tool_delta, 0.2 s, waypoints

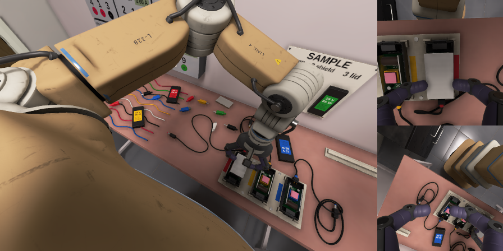R 357 320 -26, 0 100 0, -100 0 4, 27, tips 0 -22 130, 0 21 130. L 173 481 192, -7 99 -8, -86 -1 51, 36, tips 0 27 130, 0 -26 130. Base. Head 42 54. Camera 525, 0 81 59, 100 0 0

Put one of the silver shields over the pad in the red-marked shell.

R499501500500500500499t500500500i500500500 L500500504501500500485t500496498i500506498 B500500500
